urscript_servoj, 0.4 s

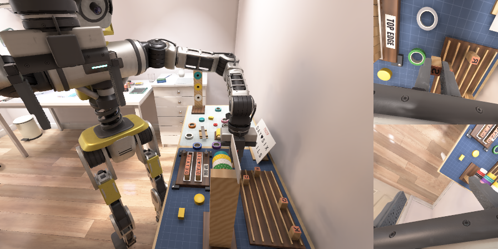R joints 123 34 -95 101 -60 98 -112, 387 -115 410, 0 0 -100, 0 100 0, 110. L joints 71 55 -87 99 76 -78 0, 441 268 98, 1 0 -100, 71 70 1, 17. Torso joints 475. Base. Camera 708 -143 526, -69 52 -51, 63 78 -5
servoj([2.1509, 0.5960, -1.6548, 1.7711, -1.0493, 1.7123, -1.9484]) # right
rq_move(0) # right
servoj([1.2340, 0.9607, -1.5255, 1.7317, 1.3344, -1.3671, -0.0003]) # left
rq_move(216) # left
set_torso([0.475])
set_base([0.000, 0.000, 0.0000])

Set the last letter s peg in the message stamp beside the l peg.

servoj([1.1594, 1.0880, -1.5443, 2.1147, 1.2263, -1.3812, 0.2655]) # left
rq_move(255) # left
